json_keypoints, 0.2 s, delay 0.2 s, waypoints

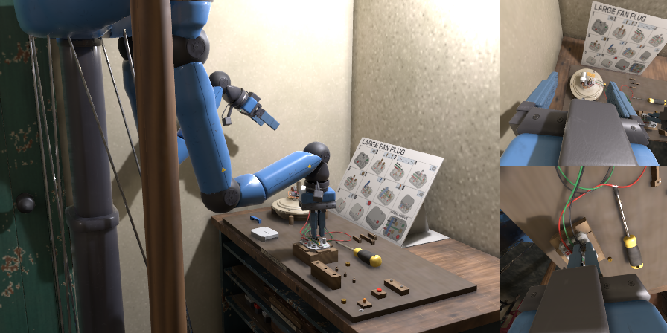R 477 -138 90, 2 -1 -100, 95 -31 3, 11. L 514 250 348, 77 0 -64, 0 -100 0, 94. Base. Camera -318 -1448 638, 40 89 -23, 91 -41 -2
{"right": {"points": [474.5, -137.2, 209.7, 462.9, -133.4, 89.3, 491.9, -142.9, 90.1]}, "left": {"points": [421.6, 249.7, 425.4, 513.3, 192.7, 348.1, 513.7, 306.7, 348.4]}, "base": [0.0, 0.0, 0.000]}

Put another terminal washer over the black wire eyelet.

{"right": {"points": [473.4, -137.2, 207.0, 463.0, -133.6, 86.6, 491.1, -142.5, 87.6]}, "left": {"points": [421.5, 249.8, 426.3, 512.8, 192.6, 348.6, 513.2, 306.6, 348.7]}, "base": [0.3, 0.1, 0.000]}
